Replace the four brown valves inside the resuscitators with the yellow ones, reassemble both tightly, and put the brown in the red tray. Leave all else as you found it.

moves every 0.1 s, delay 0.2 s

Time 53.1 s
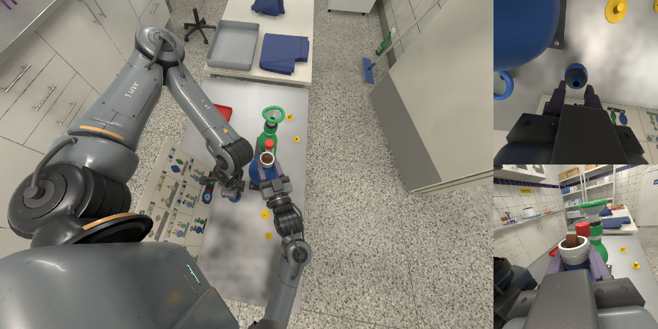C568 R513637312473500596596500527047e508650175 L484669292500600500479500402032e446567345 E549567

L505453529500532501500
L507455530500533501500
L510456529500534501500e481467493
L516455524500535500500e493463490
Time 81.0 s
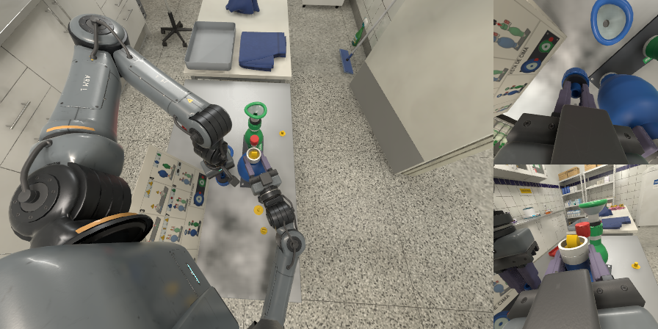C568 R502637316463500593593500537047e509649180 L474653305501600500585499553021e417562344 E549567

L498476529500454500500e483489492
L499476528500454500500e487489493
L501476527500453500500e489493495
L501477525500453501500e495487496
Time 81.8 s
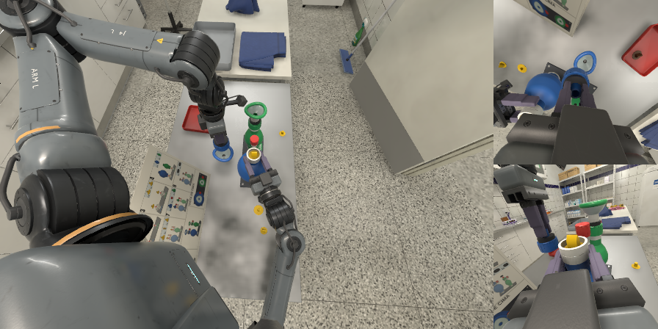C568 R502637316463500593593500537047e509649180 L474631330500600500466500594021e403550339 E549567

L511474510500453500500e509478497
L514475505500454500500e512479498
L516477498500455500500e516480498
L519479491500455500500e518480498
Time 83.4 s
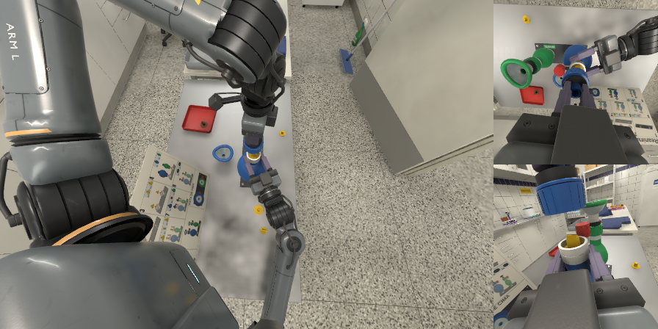C568 R502637316463500593593500537047e509649180 L503608314500600500483500401021e434519333 E549567

L500504500500499500500
hold
hold
hold
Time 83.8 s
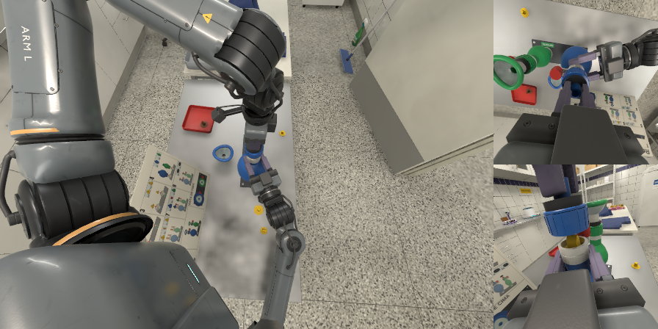C568 R502637316463500593593500537047e509649180 L503613313500600500491500400021e435521334 E549567

hold
L500504500
L500508500
L500510500
L500510500
L500508500
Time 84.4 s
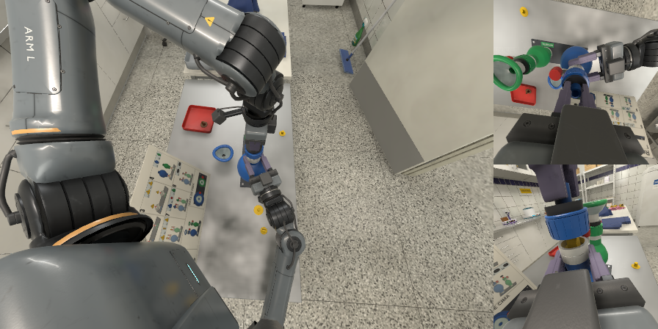C568 R502637316463500593593500537047e509649180 L503615313500600500491500400021e436522334 E549567

L500506500
L500505500
L500505500
L500504500
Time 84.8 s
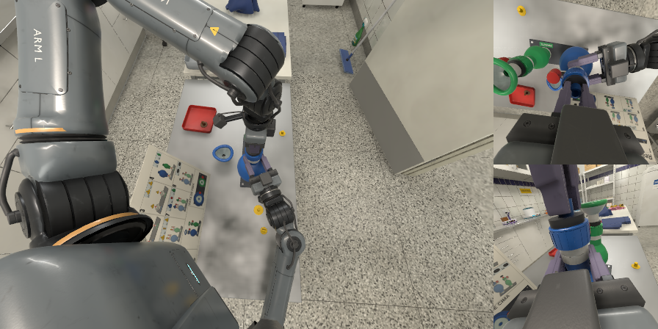C568 R502637316463500593593500537047e509649180 L503618313500600500491500400021e437524335 E549567

L500503500
hold
hold
L500501500500523500500e501496498
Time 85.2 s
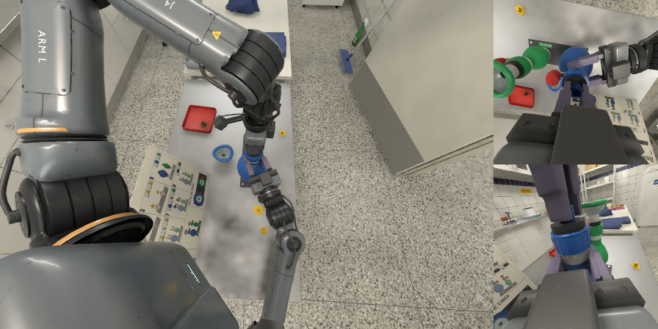C568 R502637316463500593593500537047e509649180 L503620313500600500491500400021e437525336 E549567

L500501500500546500500
L500501500500554500500
L500501500500554500500
L500501500500554500500e500503502
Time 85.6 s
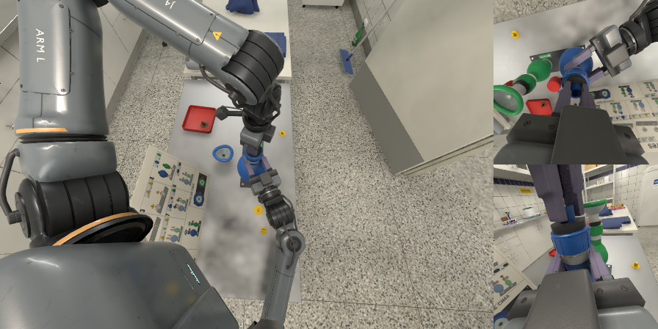C568 R502637316463500593593500537047e509649180 L503620313500600500449500414021e438524335 E549567

L500501500500554500500
L500501500500554499500
L500501501500554499500e500496497
L501501500500555499500
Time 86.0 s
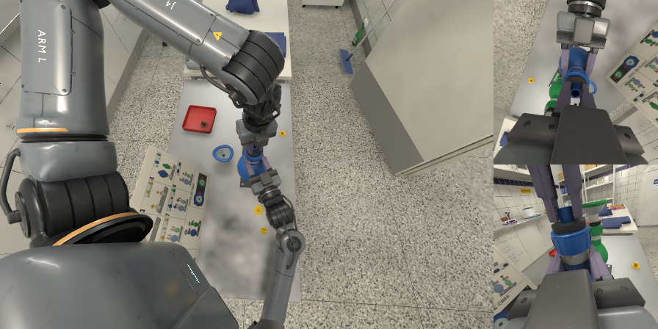C568 R502637316463500593593500537047e509649180 L503620313500600500401500488021e437524336 E549567

L501501500501555499500e500502501
L501501500500554499500
L501501501500554499500
L501501500500554499500
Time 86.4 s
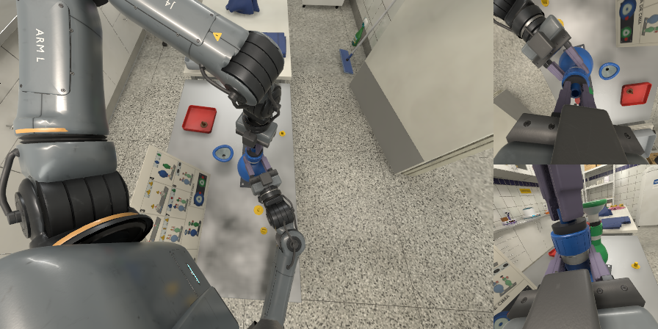C568 R502637316463500593593500537047e509649180 L503620313500600500418500557021e438523335 E549567

L501501500500554499500
L501501500500554499500
L501501500500554499500e499504502
L501501500500554499500
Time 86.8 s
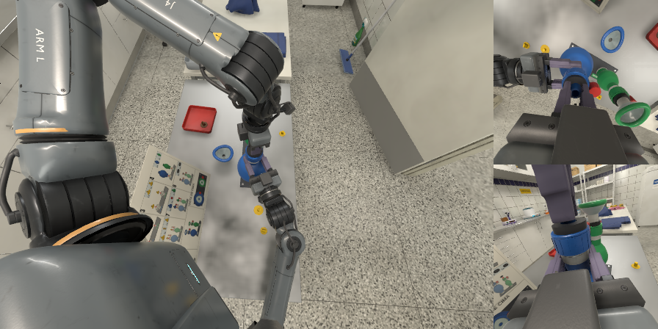C568 R502637316463500593593500537047e509649180 L503620313500600500485500599021e438523335 E549567

L501500500500554500500
L501500500500554500500
L501500500500554500500
L501500500500554500500
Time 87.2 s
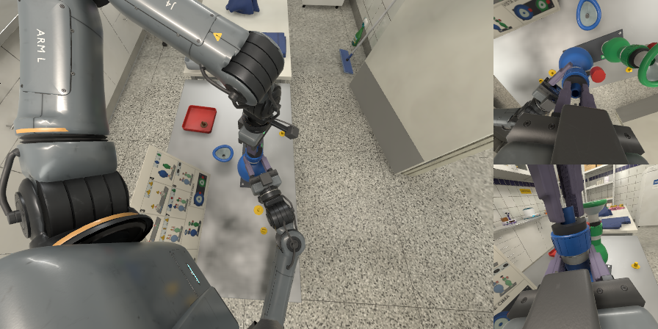C568 R502637316463499593593500537047e509649180 L503620313499600500570500572021e438524335 E549567

L501500500500554500500e499504502
L500500500500554500500
L500500500500550500510
L500500500500531500500
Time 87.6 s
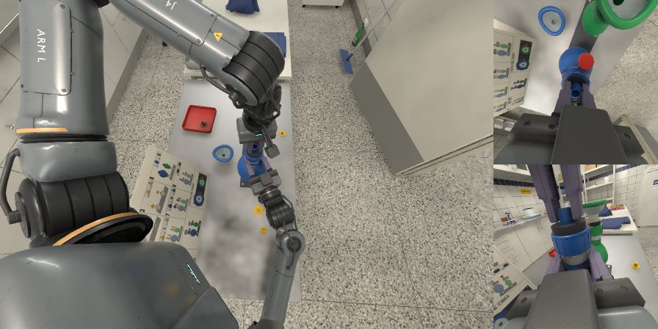C568 R502637316463499593593500537047e509649180 L503620313500600500600500508021e438524335 E549567

L501500500500511500500
hold
hold
hold
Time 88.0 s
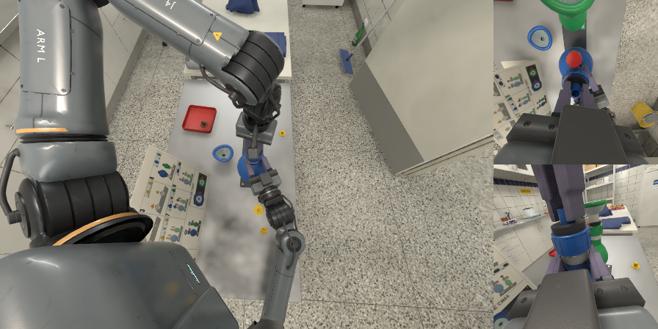C568 R502637316463500593593500537047e509649180 L503620313500600500595500470030e438524335 E549567

L499500500500496500500
L499500500500477500500
L500500500500457500500e500502502
L501500500500448500500
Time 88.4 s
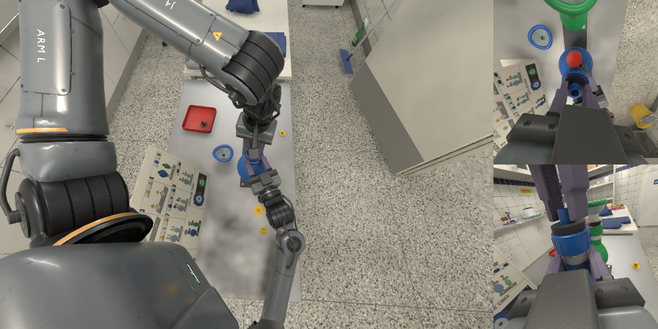C568 R502637316463500593593500537047e509649180 L503620313500600500599500485031e438524336 E549567

L500501500500446500500
L500501500500446500500e498504502
L500500500500446499500
L500500500500447500500
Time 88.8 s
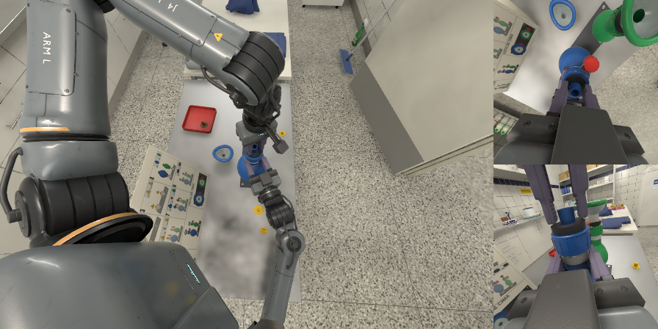C568 R502637316463500593593500537047e509649180 L503621313500600500579500561031e438526337 E549567

L500500500500447500500e501503502
L501500500500446500500
L500500500500446500500
L500500500500446500500e500503501
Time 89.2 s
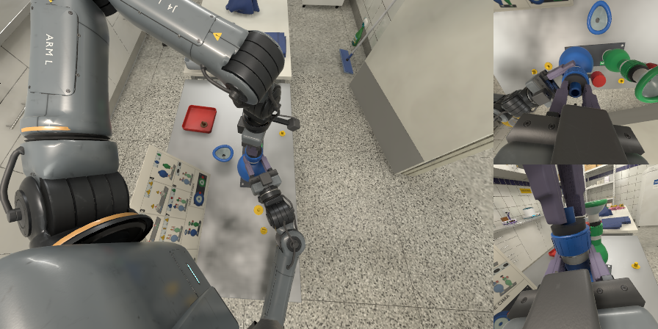C568 R502637316463500593593500537047e509649180 L503621313500600500521500598031e437528337 E549567

L500500500500446500500
L500500500500446500500
L500500500500446500500e500503501
L500500500500446500500
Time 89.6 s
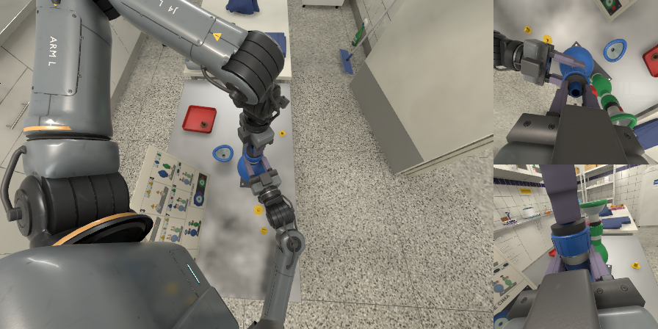C568 R502637316463500593593500537047e509649180 L503621313500600500434500575031e437531339 E549567

L500500500500446500500e501497498
L500500500500446500500e501492496
L500500500500447500500
L500500500500446500500
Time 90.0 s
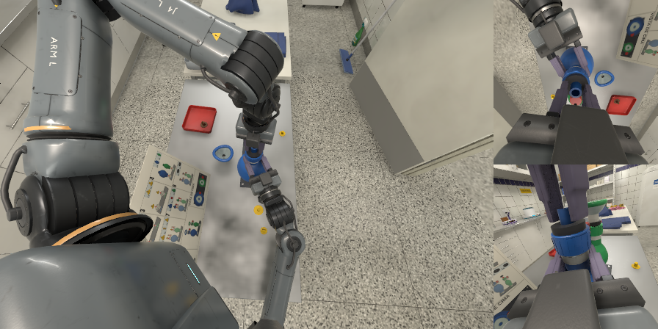C568 R502637316463500593593500537047e509649180 L503621313500600500401500513031e437530339 E549567

L500500500500446500500e501503501
L500500500500446500500
L500500500500446500500e501502501
L500500500500446500500e501494497
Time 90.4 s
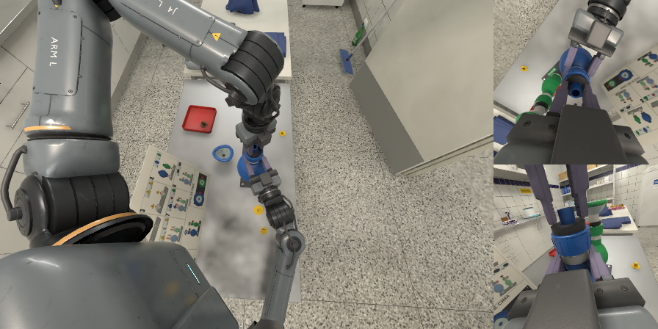C568 R502637316463500593593500537047e509649180 L503621313500600500430500429031e437531339 E549567

L501500500500450500500e501492496
L500500500499469500500
hold
L500500500500499500500
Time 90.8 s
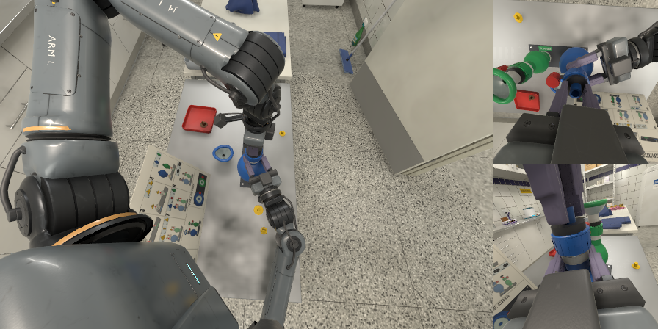C568 R502637316463500593593500537047e509649180 L503620313500600500487500401031e437529338 E549567

L500500500500500500470
hold
L500500500
hold
hold
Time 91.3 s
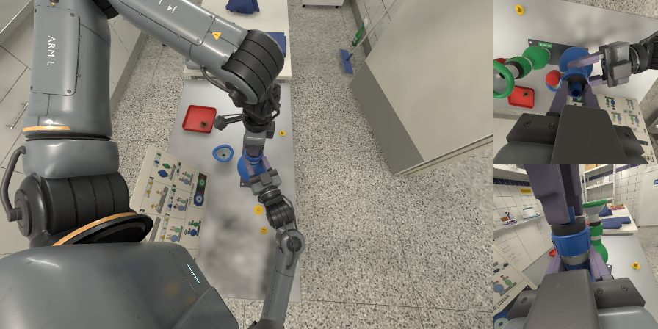C568 R502637316463500593593500537047e509649180 L503620313500600500491500400031e437529338 E549567

hold
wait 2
L500500500500523500500
L500500500500546500500e501495498
L500500500500553500500
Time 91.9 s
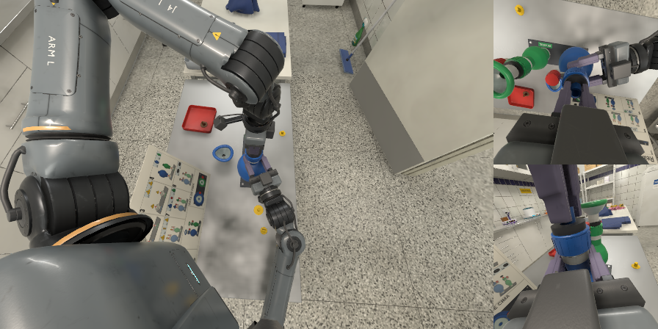C568 R502637316463500593593500537047e509649180 L503620313500600500491500400021e437529338 E549567

L501500500501553500500
L501500500501554500500e501494497
L500500500500554500500
L500500501500554500500e499494497
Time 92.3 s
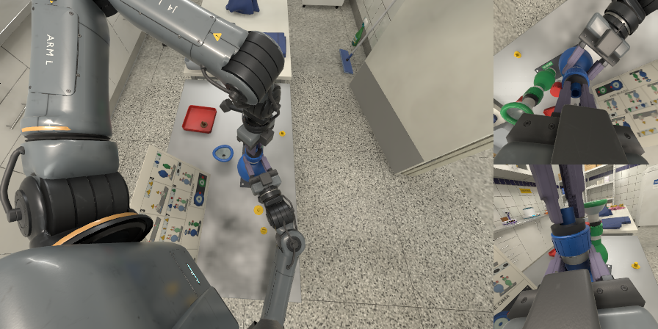C568 R502637316463499593593500537047e509649180 L503621313500600500419500441021e438527337 E549567

L500500500500554499500
L501500500500554499500
L501500500500554500500e501494497
L501500500500554499500
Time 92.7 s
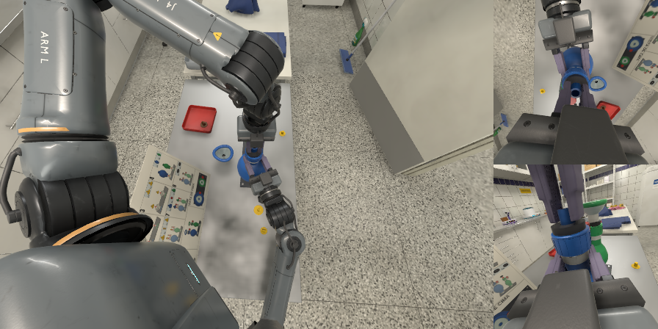C568 R502637316463500593593500537047e509649180 L503620313500600500400500509021e437525336 E549567

L501500500500554499500
L501500500500554499500
L501500500500554499500e499503502
L501500500500554499500
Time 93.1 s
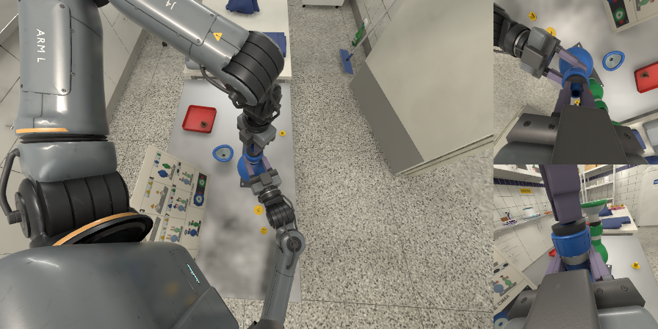C568 R502637316463500593593500537047e509649180 L503620313499600500439500579021e438524335 E549567

L501500500500554499500
L501500500500554499500
L501500500500554500500e499495498
L501500500500554500500e499500500
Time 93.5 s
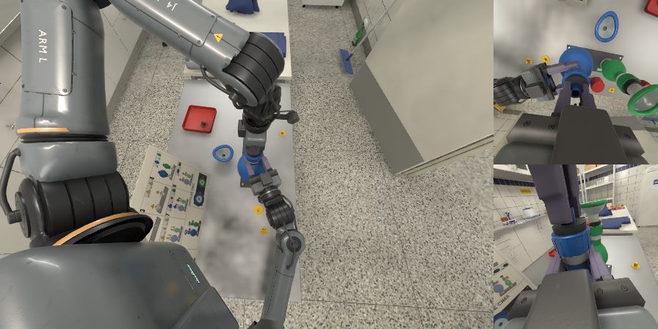C568 R502637316463500593593500537047e509649180 L503621313500600500516500599021e438524336 E549567

L500500500499554500500
L500500500499554500500
L500500500500553500500
L500500500500554500500
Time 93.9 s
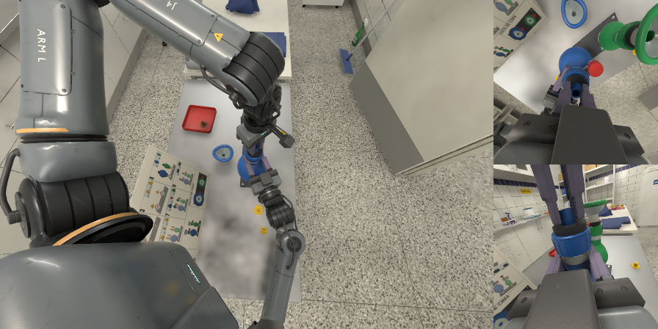C568 R502637316463500593593500537047e509649180 L503621313500600500588500547021e438524335 E549567

L500500500500550500510
L500500500500531500500
L501500500500511500500
hold
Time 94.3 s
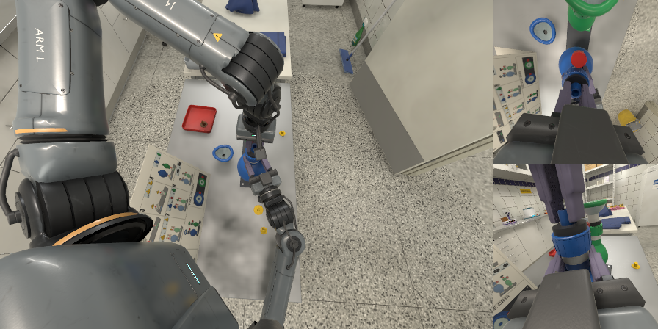C568 R502637316463500593593500537047e509649180 L503621313500600500598500480021e438523335 E549567

L500500500500496500500
L499500500500477500500e499500501
L500500500500457500500
L500500500500448500500
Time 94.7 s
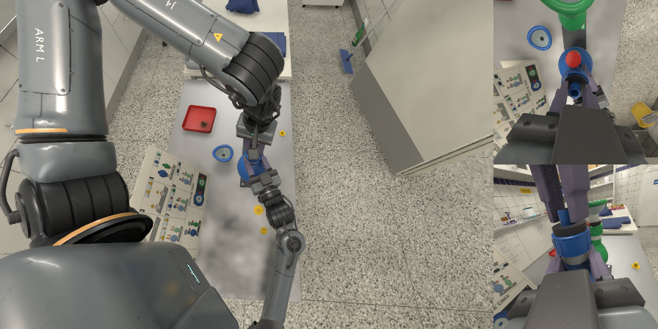C568 R502637316463500593593500537047e509649180 L503621313500600500597500477031e438523335 E549567

L500500500500446500500e499504502
L500500500500446500500
L500500500500446500500
L500500500500446500500e499504502
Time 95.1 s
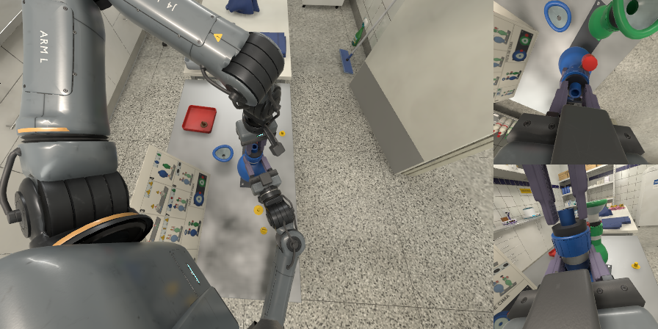C568 R502637316463500593593500537047e509649180 L503621313500600500590500543031e438525336 E549567

L500500500500446500500
L500500500500446500500
L500500500500446500500e500503502
L501500500501447500500
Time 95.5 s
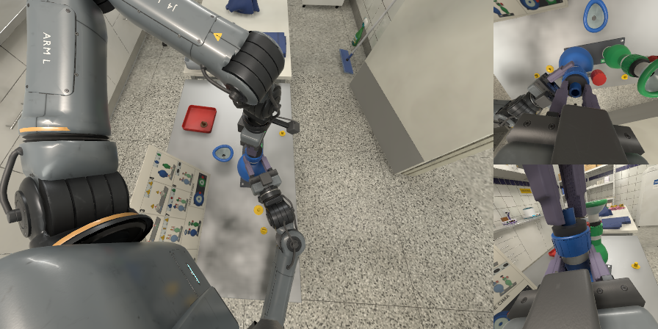C568 R502637316463500593593500537047e509649180 L503621313500600500530501595031e437527337 E549567

L500500500501446500500
L500500500500446500500e499504501
L500500500500446500500
L500500500500446500500
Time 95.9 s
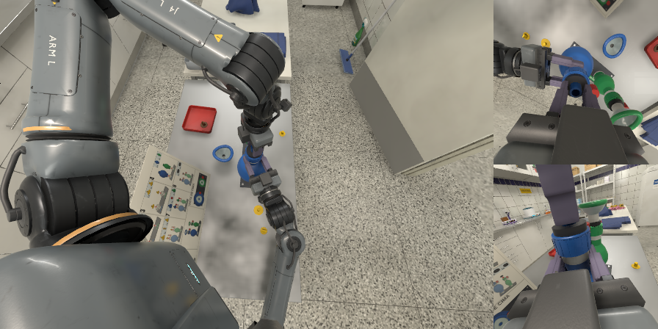C568 R502637316463500593593500537047e509649180 L503621313500600500442500582031e437529338 E549567

L500500500500446500500e500503502
L500500500500446500500
L500500500500446500500e500500500
L500500500500446500500e500492496
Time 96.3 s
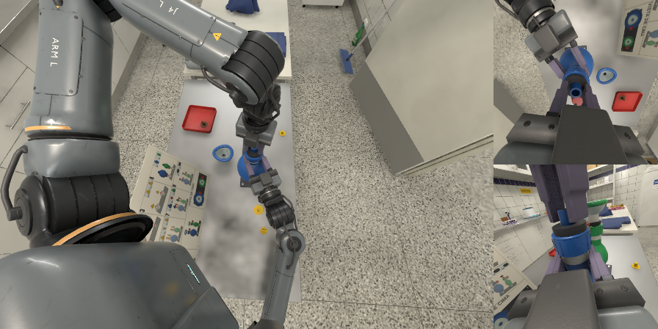C568 R502637316463500593593500537047e509649180 L503621313500600500403500523031e437531339 E549567

L500500500500447500500
L500500500500447500500e501500500
L500500500500446500500
L501499500500446500500
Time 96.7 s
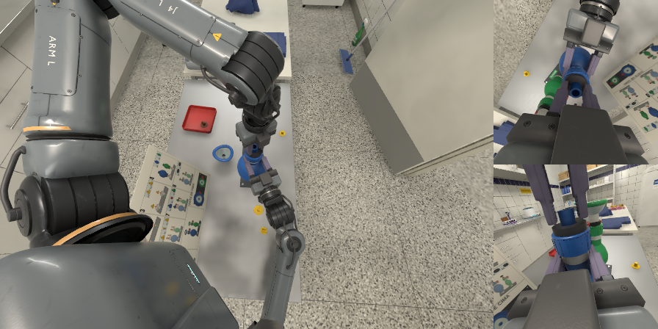C568 R502637316463500593593500537047e509649180 L503621313500600500416500445031e437530338 E549567

L500500500500450500500e500503501
L500500500500469500500
L500500500500489500500
hold
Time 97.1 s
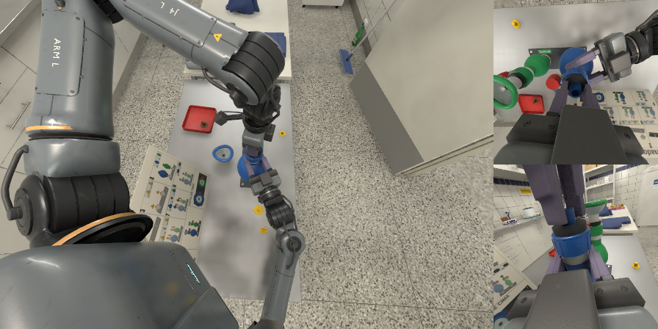C568 R502637316463500593593500537047e509649180 L503621313500600500481500402031e437531339 E549567

L500500500500500500469
hold
hold
hold
hold
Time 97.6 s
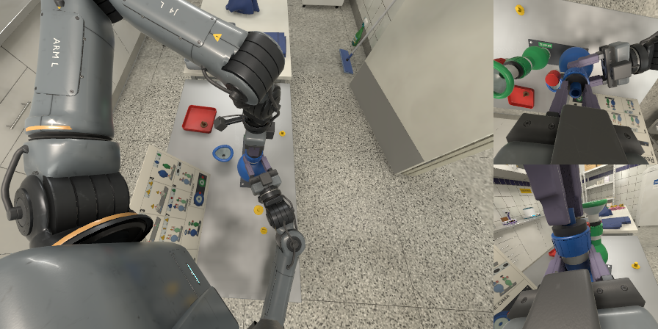C568 R502637316463500593593500537047e509649180 L503621313500600500491500400031e437531339 E549567

hold
hold
hold
L500500500500523500500
L500500500500546500500
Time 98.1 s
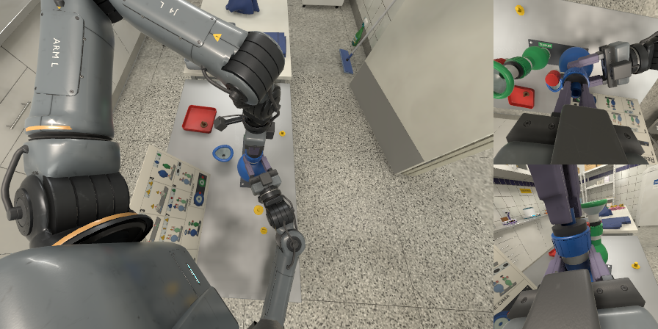C568 R502637316463500593593500537047e509649180 L503621313500600500491500400021e437531339 E549567

L500500500500553500500e500495498
L500500500500553500500
L500500500500554500500e501494497
L501500500500554500500
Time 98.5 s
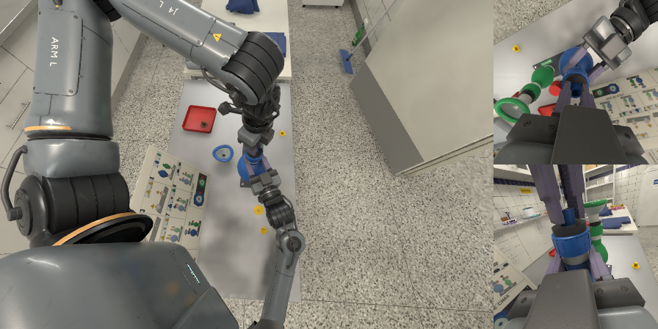C568 R502637316463500593593500537047e509649180 L503621313500600500433500426021e437530339 E549567

L500500500500554500500
L500500500500554500500e500495497
L500500500500554500500
L501500500500554500500
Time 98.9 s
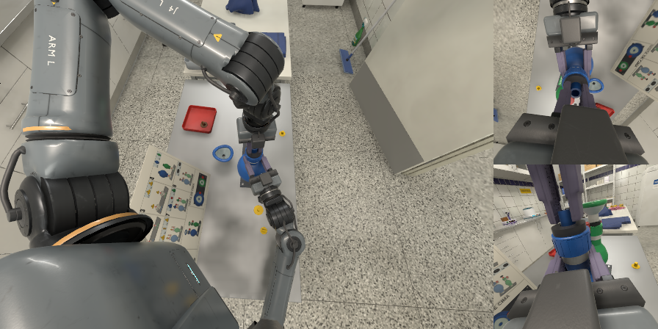C568 R502637316463500593593500537047e509649180 L503621313500600500400500509021e437528337 E549567

L501500500500554500500e501495498
L501500501500554499500
L500500501500554499500e499494497
L500500500500554499500
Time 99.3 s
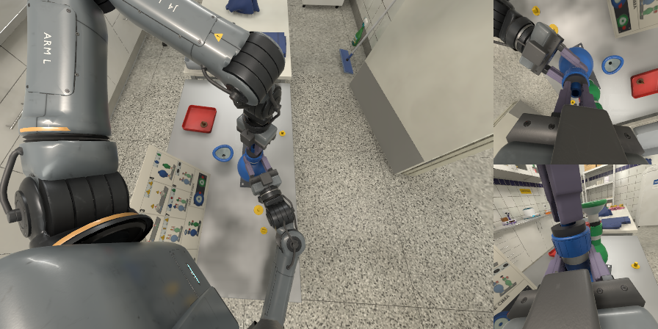C568 R502637316463500593593500537047e509649180 L503621313500600500439500579021e438526337 E549567

L501500500500554499500
L501500500500554499500e501495496
L501500500500554499500
L501500500500554499500e499501501
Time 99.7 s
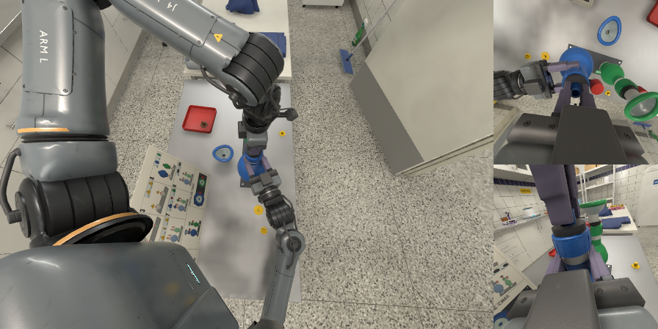C568 R502637316463500593593500537047e509649180 L503621313499600500506500600021e438525336 E549567

L501500500500554499500e499506503
L501500500500554499500
L501500500500554500500
L501500500500554500500
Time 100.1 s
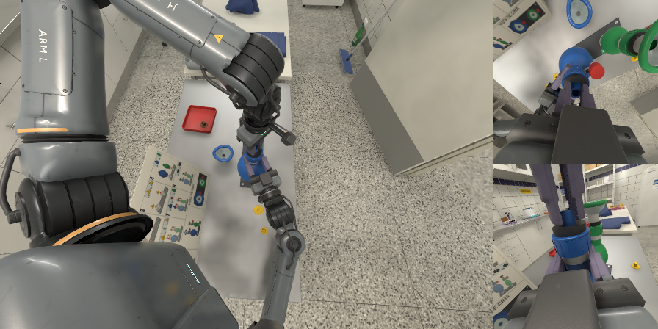C568 R502637316463499593593500537047e509649180 L503621313499600500577500564021e438524336 E549567

L501500500500554499500e499495497
L500500500500550499510
L500500500500531500500
L501500500500511500500
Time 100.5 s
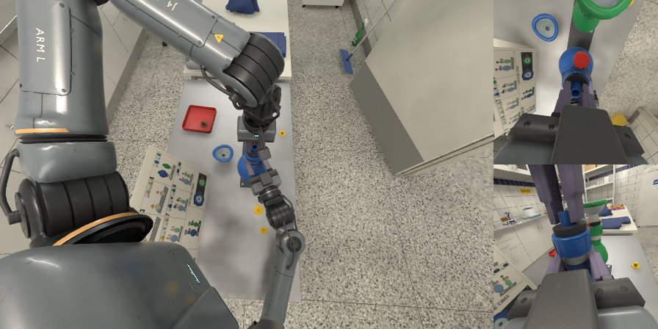C568 R502637316463500593593500537047e509649180 L503621313500600500599500488021e438523335 E549567

hold
hold
hold
L499500500500496500500
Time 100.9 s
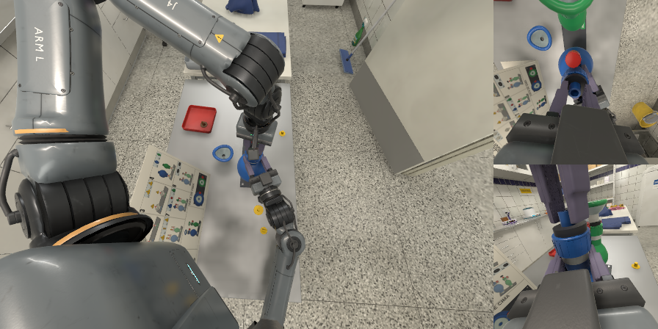C568 R502637316463500593593500537047e509649180 L503621313500600500595500470031e438522334 E549567

L499500500500478500500
L500500500500458500500e499503502
L501500500500449500500
L501500500500447500500
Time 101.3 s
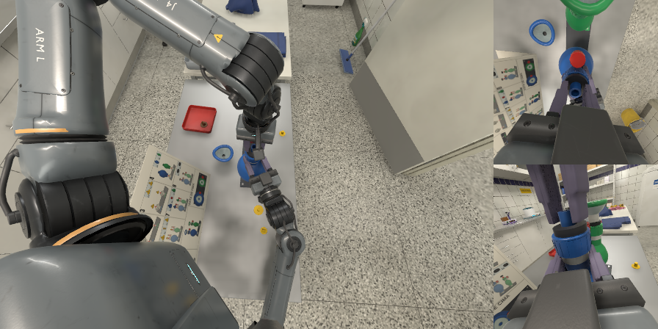C568 R502637316463500593593500537047e509649180 L503621313500600500600500493031e438523335 E549567

L500500500500447499500e498504502
L500500500500447499500
L500500500500447500500
L500500500500447500500e500504502
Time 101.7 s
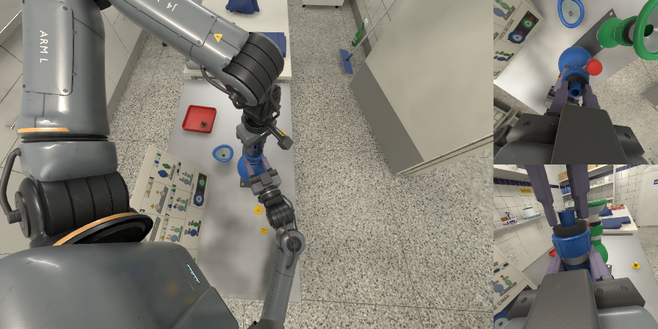C568 R502637316463500593593500537047e509649180 L503621313500600500567500574031e438525336 E549567

L500500500500448500500
L500500500500448500500
L500500500500447500500e500503501
L500500500500447500500
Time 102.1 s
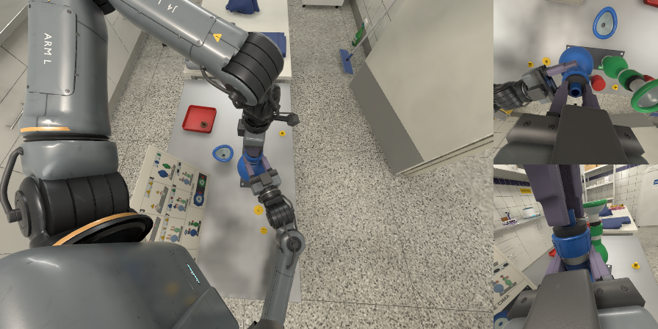C568 R502637316463500593593500537047e509649180 L503621313500600500504500600031e437527337 E549567

L500500500500447500500
L500500500500447500500e501503501
L500500500500447500500
L500500500500448500500
